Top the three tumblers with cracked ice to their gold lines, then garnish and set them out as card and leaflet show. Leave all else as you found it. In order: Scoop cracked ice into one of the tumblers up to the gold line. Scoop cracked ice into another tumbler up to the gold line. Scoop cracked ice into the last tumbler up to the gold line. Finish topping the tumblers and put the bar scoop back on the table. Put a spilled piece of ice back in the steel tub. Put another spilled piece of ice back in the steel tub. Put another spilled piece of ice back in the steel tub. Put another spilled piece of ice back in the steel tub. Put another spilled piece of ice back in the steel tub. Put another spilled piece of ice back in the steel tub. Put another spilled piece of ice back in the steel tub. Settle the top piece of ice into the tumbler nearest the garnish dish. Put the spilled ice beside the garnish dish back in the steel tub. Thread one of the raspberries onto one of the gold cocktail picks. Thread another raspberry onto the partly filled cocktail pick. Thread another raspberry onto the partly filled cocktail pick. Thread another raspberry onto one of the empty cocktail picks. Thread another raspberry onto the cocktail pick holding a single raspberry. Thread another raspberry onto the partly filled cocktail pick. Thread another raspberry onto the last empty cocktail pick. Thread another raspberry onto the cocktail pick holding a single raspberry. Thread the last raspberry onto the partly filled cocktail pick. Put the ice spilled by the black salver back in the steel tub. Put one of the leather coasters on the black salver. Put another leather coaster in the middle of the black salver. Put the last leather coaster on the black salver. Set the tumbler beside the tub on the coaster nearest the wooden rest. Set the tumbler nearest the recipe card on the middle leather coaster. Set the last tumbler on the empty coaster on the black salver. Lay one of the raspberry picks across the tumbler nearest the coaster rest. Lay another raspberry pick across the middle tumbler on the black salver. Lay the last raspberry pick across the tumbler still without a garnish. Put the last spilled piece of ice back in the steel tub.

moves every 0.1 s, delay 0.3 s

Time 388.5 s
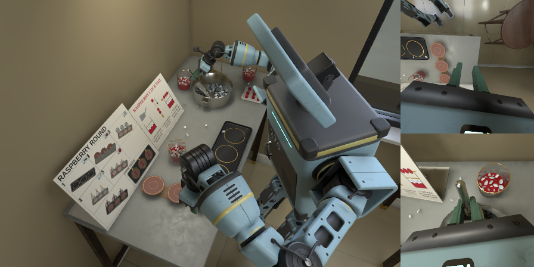C547 R490748580440580496505509599015e597710562 L499699359500600500445500416025e549663303

R506502499
R509502499
R511502498
R512502498
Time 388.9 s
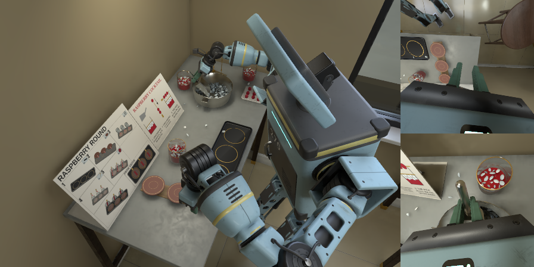C547 R492751580444582495505510599015e596709563 L499698358500600500445500416025e549663303

R511504499499500497500e504502498
R510508499499500493500e499498501
R510510499499500490500e495493504
R510512499498501488500e493492505
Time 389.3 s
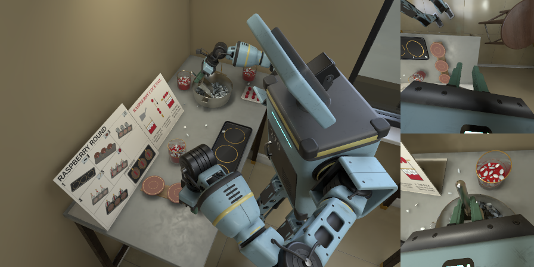C547 R496751579444583495505510599015e600710562 L499699358500600500445500416025e549663303

R509512499498500489500
R508511499498500489500
R508511499498500490500
R507510499499500491500
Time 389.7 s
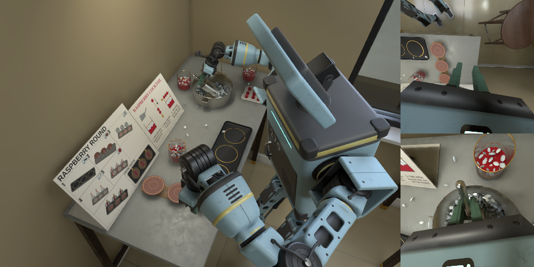C547 R500755579457590493507511599015e598708563 L499699358500600500445500416025e549663303

R507509499499500492500
R505507499499500494500
R505507499499500494500
R505507499499500494500
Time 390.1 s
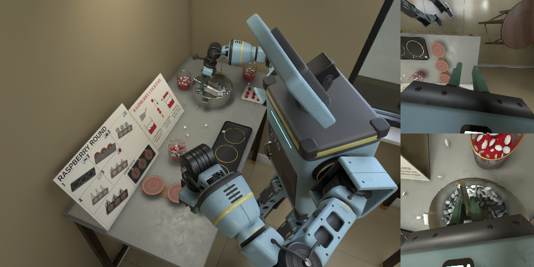C547 R503759578471595491509512599015e594704565 L499699358500600500445500416025e549663303

R505506499499500494500
R504505500499500495500
R502502500500500496500
R501498500500500496500e494501502
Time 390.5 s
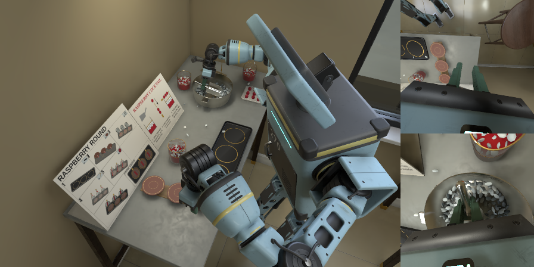C547 R505762578481598489511513599015e590701566 L499699358500600500445500416025e549663303

R499493500499500495500e490498502
R496490501499500494500
R495488501499499491500
R495488500498499489500
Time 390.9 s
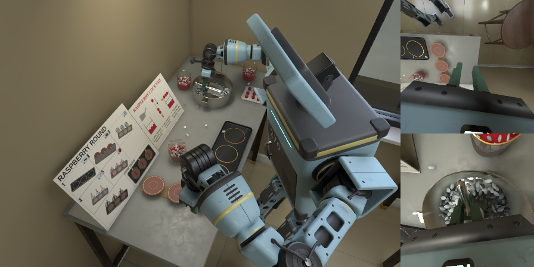C547 R506763578488599488512513598015e588700567 L499698359500600500445500416025e549663303

R495489501498500486500
R495490502498500483500
R494488502498500482500
R492486501497500482500
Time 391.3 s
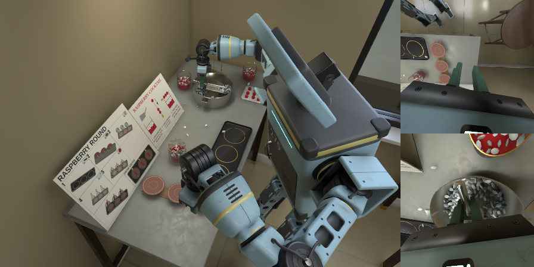C547 R504758578502599486513514598015e579695568 L499699359500600500445500416025e549663303

R490485501497500482500
R489485502498502484500
R494488501498507489500
R500491500499512494500
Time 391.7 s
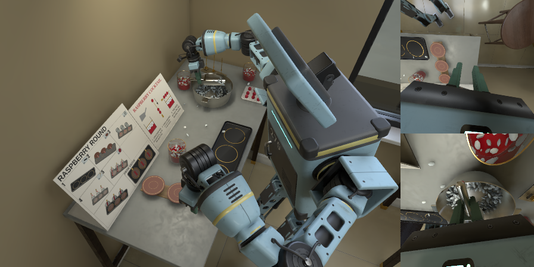C547 R502754579525595482517514598015e560686567 L499699359500600500445500416025e549663303

R506494500500516497500
R508496500500518499500
R509497500499519500500
R508497500499518500500
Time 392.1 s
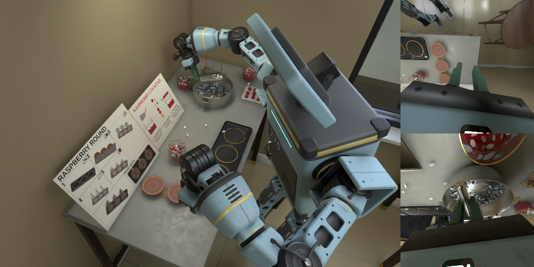C547 R499748579539589474532513594015e546680563 L499699358500600500445500416025e549663303

R508498500499518499500
R508497501500518499500
R509497501500518500500
R509498501500519500500
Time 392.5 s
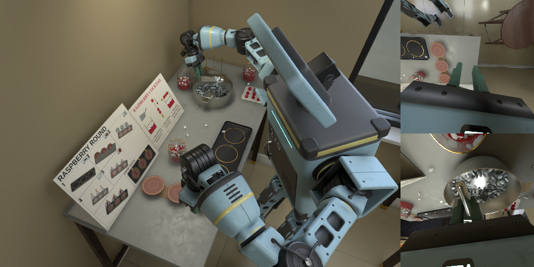C547 R503747579530588464558513581015e554683566 L499699359500600500445500416025e549663303

R509499502499519500500
R508499502499518500500
R508500503500518499500
R508500503500518499500
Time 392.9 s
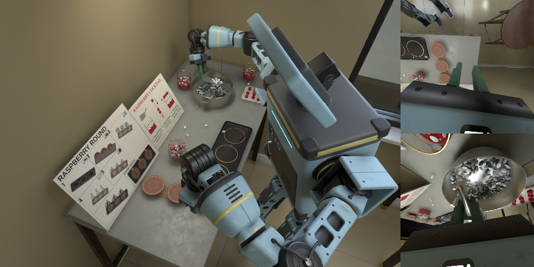C547 R507746580518589457579513561015e563686568 L499699359500600500445500416025e549663303

R509500504499518500500
R509501505499518500500
R508502505499518500500
R508502506500519500500
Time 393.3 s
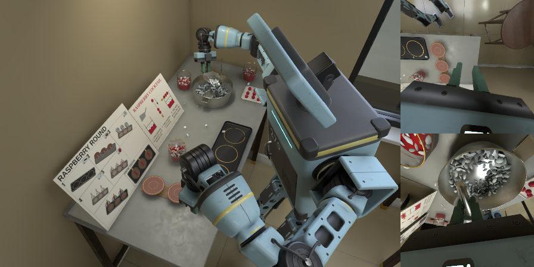C547 R510746581506589454592513536015e573690569 L499699358500600500445500416025e549663303

R508502507500519500500
R508502507499518499500
R507501507499518499500
R507501508500518500500e520506496
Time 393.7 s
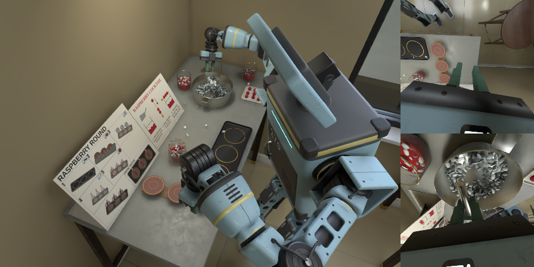C547 R514747584491589454599514508015e582693569 L499699359500600500445500416025e549663303

R508502509500518500500e520508495
R509502509499518500500e519506495
R508501509499519500500e518506495
R508501510500519500500
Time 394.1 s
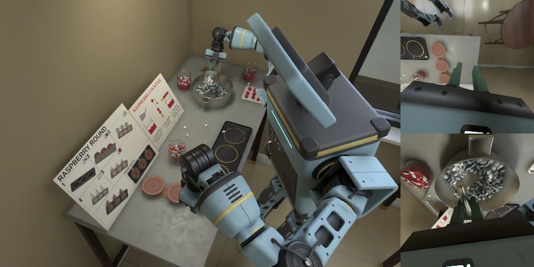C547 R517747587479589458597513480015e591695568 L499699359500600500445500416025e549663303

R509500510500518500500
R510500510500518500500
R510500511500518500500
R509500510499517500500e516504493
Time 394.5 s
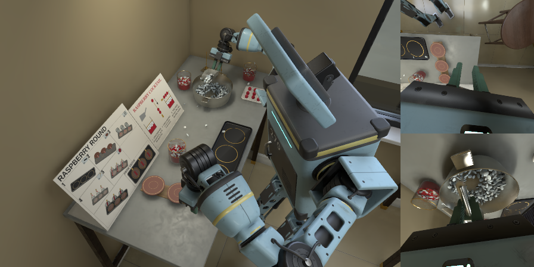C547 R521748591469588465589513456015e599697565 L499699359500600500445500416025e549663303

R506500506499510500500e508505496
R502500502500503500500
hold
hold
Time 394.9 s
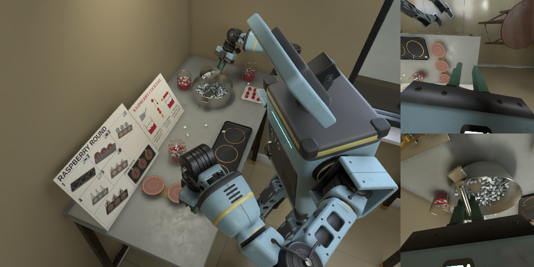C547 R525748596460588475572513432015e607698563 L499698359500600500445500416025e549663303

hold
hold
R505500505500508500500
R509499509500516500500
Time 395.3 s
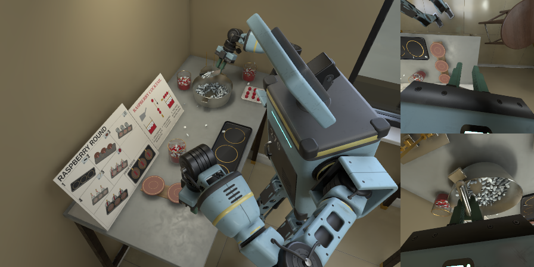C547 R525748596460588476571513431015e608698562 L499699358500600500445500416025e549663303

R509499509500514500500
R506499506500510500500
hold
R500500501
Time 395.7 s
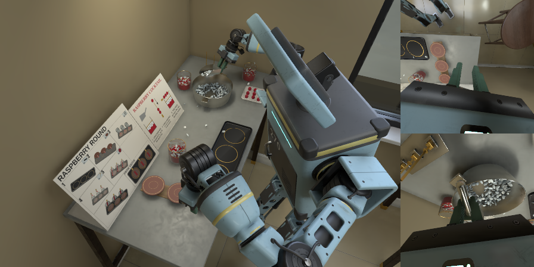C547 R528748599457589482561514422015e611698561 L499699359500600500445500416025e549663303

hold
hold
R496499505500500499500
R490500512e484500507
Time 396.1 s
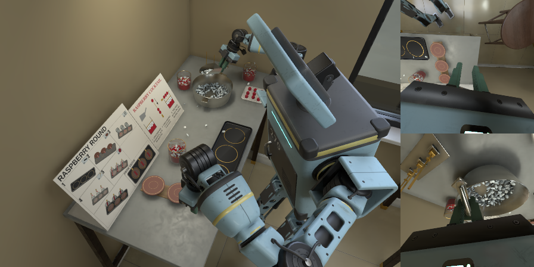C547 R529748600456589485556514418015e613698560 L499699359500600500445500416025e549663303

R482501520501500498500e473498511
R476501526503500497500e464494514
R473501528503500496500e459492513
R474501529503500496500e455490512
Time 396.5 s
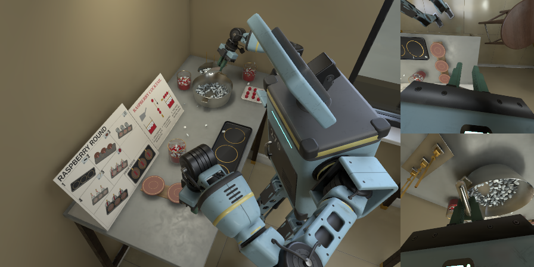C547 R526748604457589485556513418015e609697562 L499699358500600500445500416025e549663303

R475501529503501496500e452489510
R477500526504501495500e454490506
R483498518506500493500e465490503
R490496509508500491500e480488502
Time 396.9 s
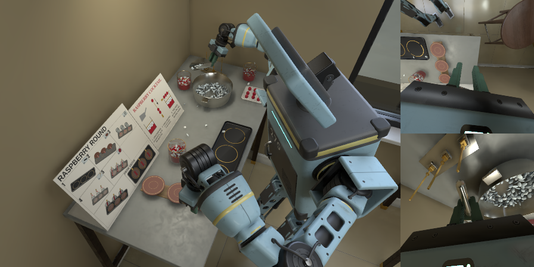C547 R515749616463592488557512419015e591694568 L499698359500600500445500416025e549663303

R496495503509500489500e489489501
R497493500509500488500e492491500
R498493498508500488500
R497491498508500489500
